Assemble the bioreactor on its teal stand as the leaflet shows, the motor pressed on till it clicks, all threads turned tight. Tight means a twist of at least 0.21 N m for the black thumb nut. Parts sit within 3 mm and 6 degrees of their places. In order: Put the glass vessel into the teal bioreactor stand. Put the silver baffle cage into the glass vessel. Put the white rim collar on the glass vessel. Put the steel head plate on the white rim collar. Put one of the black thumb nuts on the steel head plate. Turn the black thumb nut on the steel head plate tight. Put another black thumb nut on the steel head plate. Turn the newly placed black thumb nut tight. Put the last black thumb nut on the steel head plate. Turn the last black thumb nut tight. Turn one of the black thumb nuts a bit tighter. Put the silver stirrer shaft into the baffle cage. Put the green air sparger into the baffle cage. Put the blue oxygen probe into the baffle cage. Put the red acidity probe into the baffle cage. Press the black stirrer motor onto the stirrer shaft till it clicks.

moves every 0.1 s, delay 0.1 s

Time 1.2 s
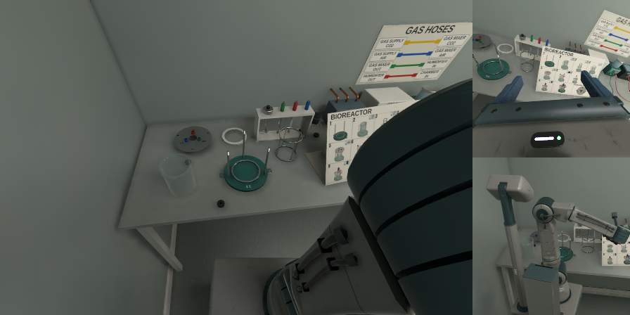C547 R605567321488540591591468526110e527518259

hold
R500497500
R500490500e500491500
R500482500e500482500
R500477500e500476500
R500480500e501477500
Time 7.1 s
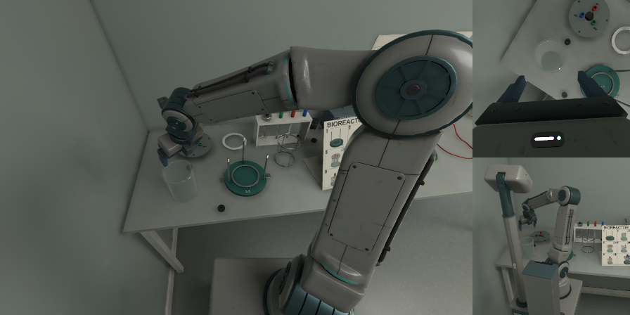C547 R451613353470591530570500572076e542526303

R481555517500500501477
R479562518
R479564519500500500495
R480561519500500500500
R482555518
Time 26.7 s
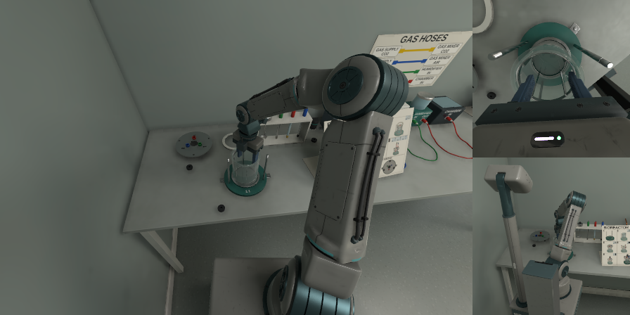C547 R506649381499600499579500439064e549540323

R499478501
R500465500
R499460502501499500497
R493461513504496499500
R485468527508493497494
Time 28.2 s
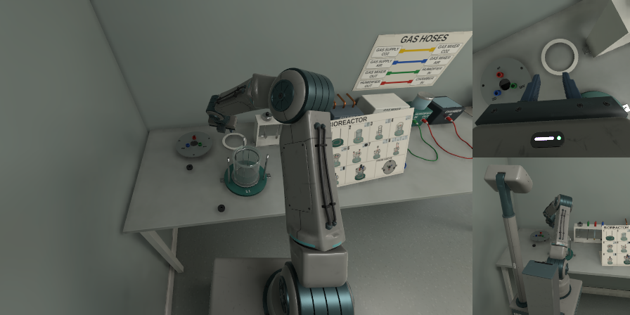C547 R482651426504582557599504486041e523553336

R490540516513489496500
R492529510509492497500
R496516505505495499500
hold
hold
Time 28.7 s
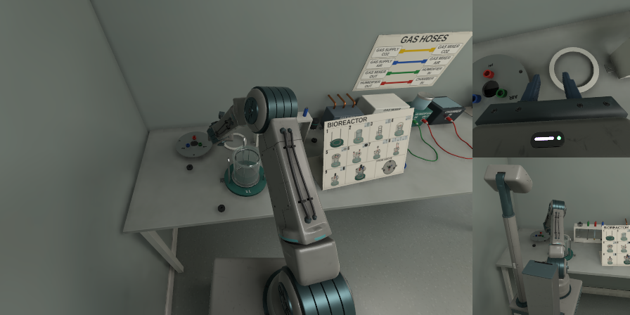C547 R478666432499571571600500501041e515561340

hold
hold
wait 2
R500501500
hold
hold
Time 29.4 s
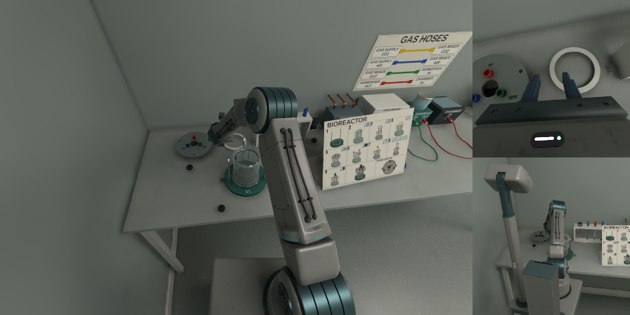C547 R478666432498571570600501502041e515561340

hold
R501508506
R501517514
R501526522
R500527524
R500523521
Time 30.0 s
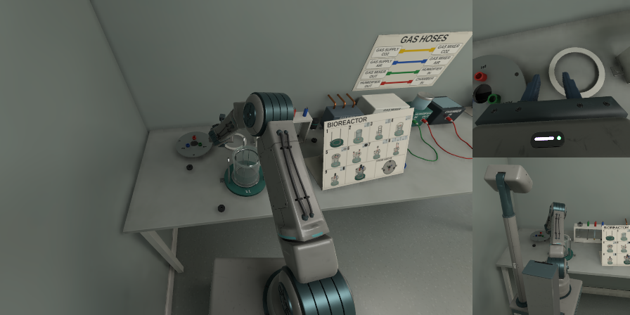C547 R478673438499571570600501501041e514570346

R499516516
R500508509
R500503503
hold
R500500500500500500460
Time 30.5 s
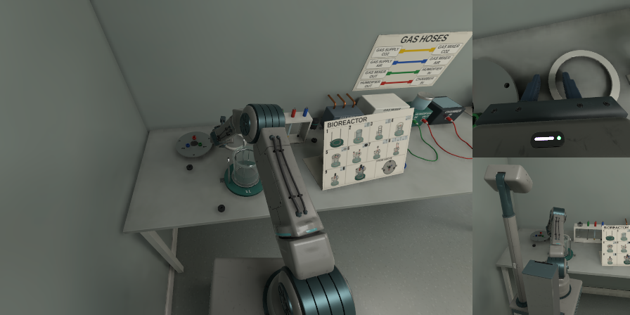C547 R478679444498571570600501501041e513576348

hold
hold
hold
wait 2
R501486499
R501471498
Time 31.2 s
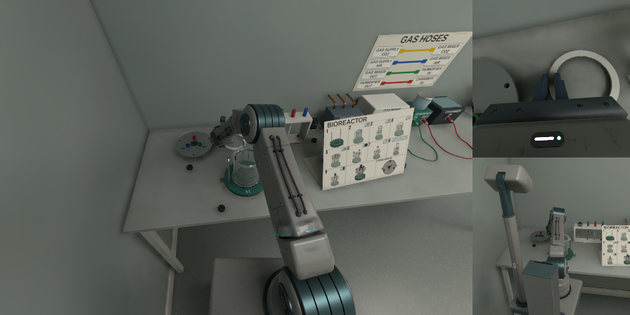C547 R478679444499571570600501501012e513575348

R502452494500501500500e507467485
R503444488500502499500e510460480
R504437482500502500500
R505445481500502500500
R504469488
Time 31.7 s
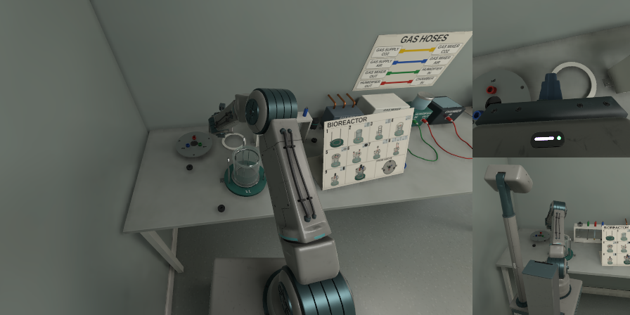C547 R479654439500571571600501500000e518556337

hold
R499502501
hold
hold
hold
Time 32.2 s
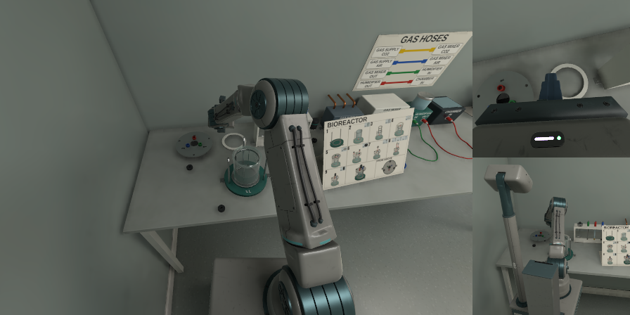C547 R480649437501571571600500499000e518554336

R500502500500500500515
R499512498
R497527496500499500523
R495544495500498500500
R495553497500498500504
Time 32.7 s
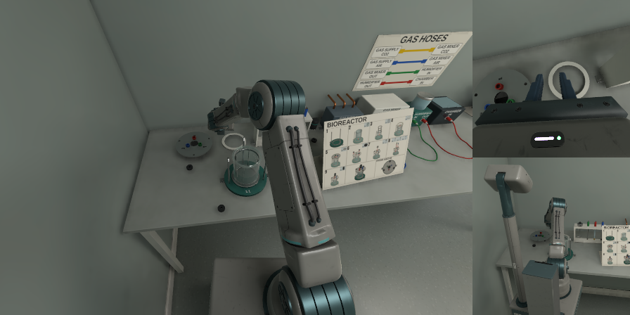C547 R479656436500571571600500499036e515558338

R496553508
R498545520
R500533524
R500521520
R499510511500499500500
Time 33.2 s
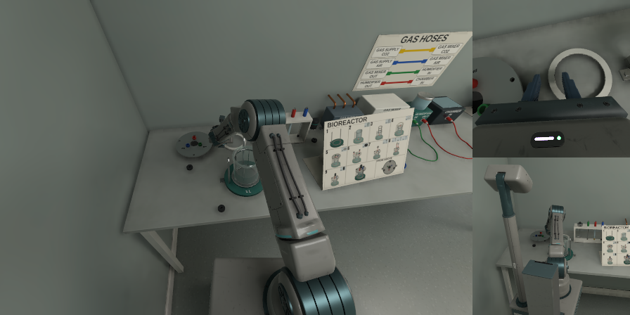C547 R478677441500571570600500500040e512573346

hold
hold
R501499500501500500460
hold
R500500500
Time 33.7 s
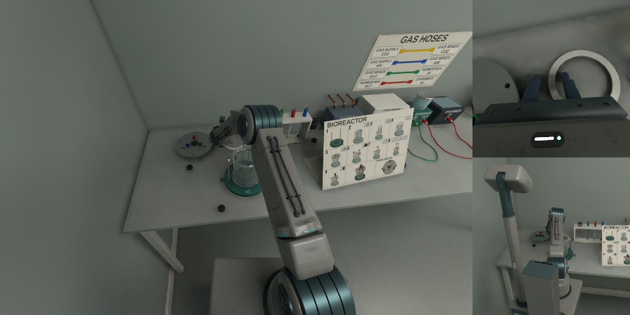C547 R478680444499571571600500501016e511577348

hold
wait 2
R500486500e504491497
R500471499e506480492
R502452494500501500500e508466485
R504443488e509458479
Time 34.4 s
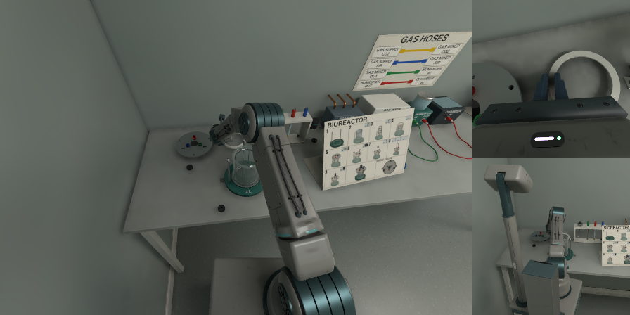C547 R477673444499570571600500501012e513570345

R505436482500502500500e512452473
R506436477499503500500
R507436474499503500500
R507437473500503500500
R508439469500503499500
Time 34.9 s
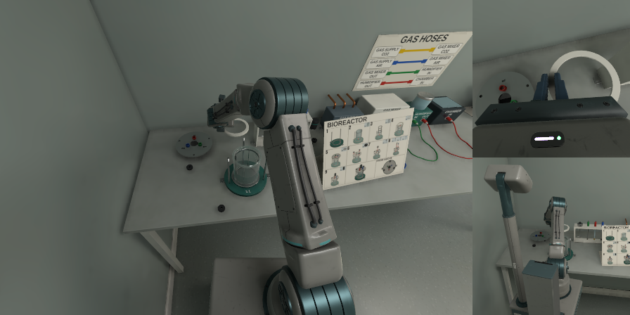C547 R480641434501571571600501497012e520546330

R509445462500504499500
R512463450500504500500
R515484439500503500500
R516501434499503500500
R516509434499503500500
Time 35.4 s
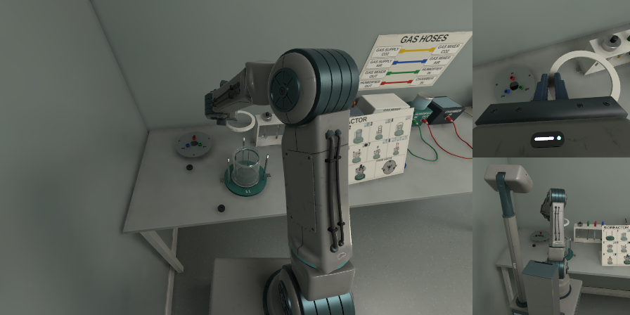C547 R486622411505570571600500492012e524529307

R515517438499503500500
R513522446500503500500
R508526466
R503526484
R501518497
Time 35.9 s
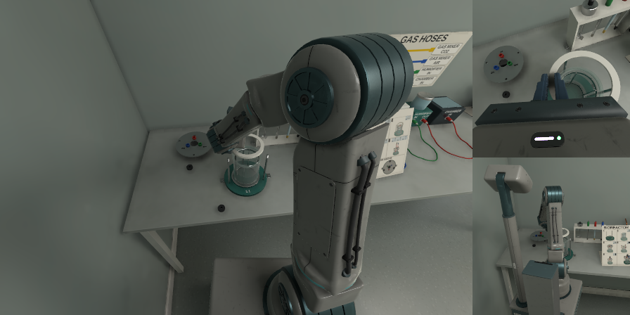C547 R492631386508570571599500488012e524525298

R500508499499500500500
hold
hold
hold
hold
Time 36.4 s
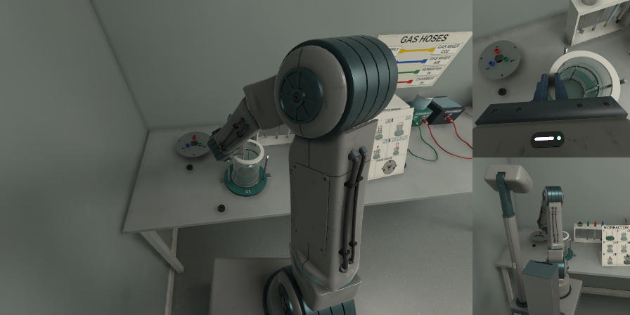C547 R492634385508571570599500488012e523525299

R502501501501500503500
R504503501502500507500
R505504501503500508500
R504504500502500507500
R501506499501500504500
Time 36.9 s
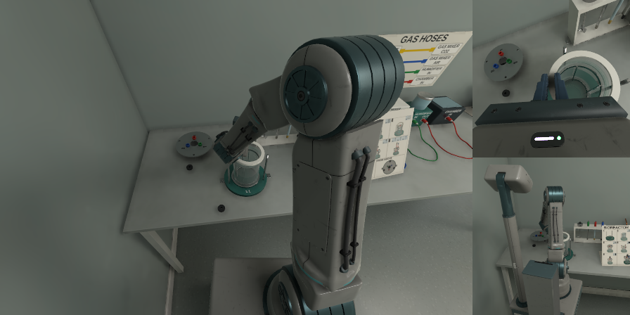C547 R493636386502569572599509488012e525525299

R500508500
R498507500500500499500
R496505501500500497500
R496505501499500495500
R498507501499500493500
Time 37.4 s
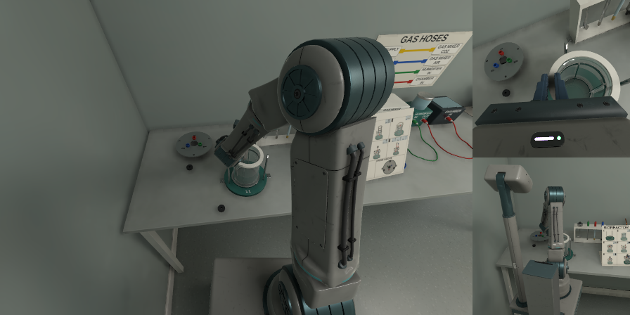C547 R492639386503569572599508488012e524527303

R499508501499500493500
R500507500499500494500
R499503499
R498501499
hold
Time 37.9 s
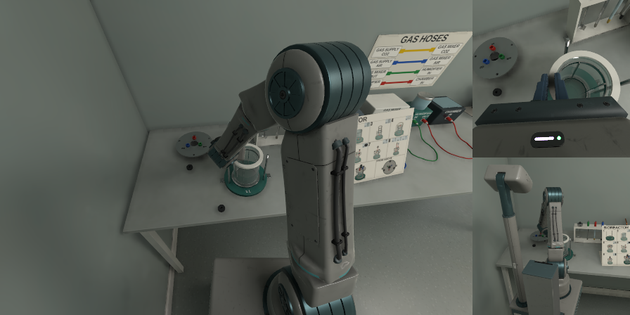C547 R492642386509570571599500488012e521529305

hold
R500500500
R501500500
hold
hold
hold
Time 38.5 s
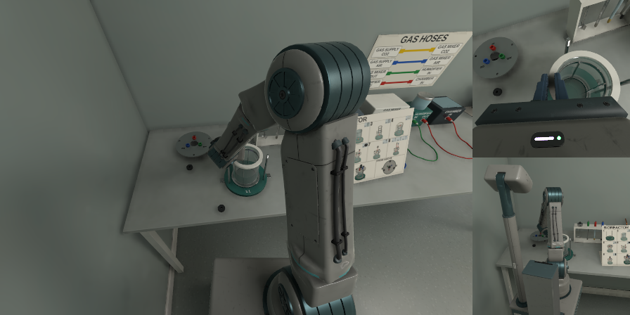C547 R492642386509570571599500488012e521529305

R500500500500500499514
hold
hold
hold
R501494498
R500484495
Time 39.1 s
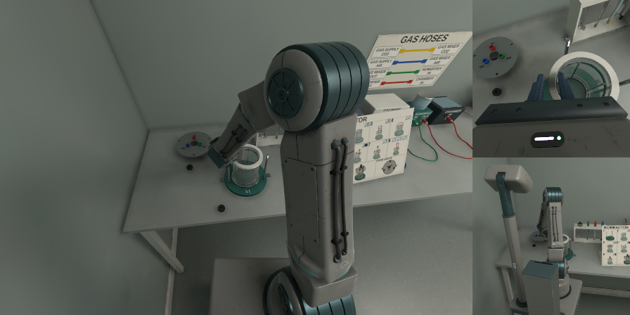C547 R492642386509570571599499488026e521528305

R499472492
R499463491
R499463493
R500469496
R500480499
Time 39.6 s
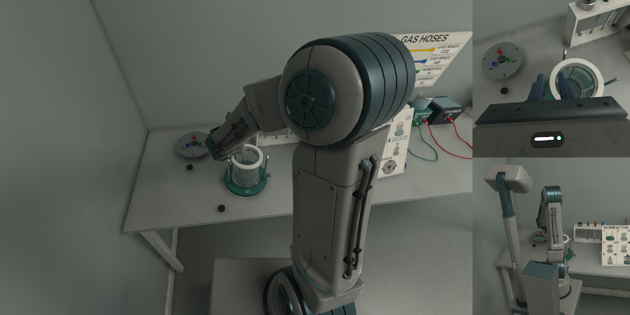C547 R491627383509570571599499488026e525522291

R500491500
hold
hold
hold
B504500500
B516500500
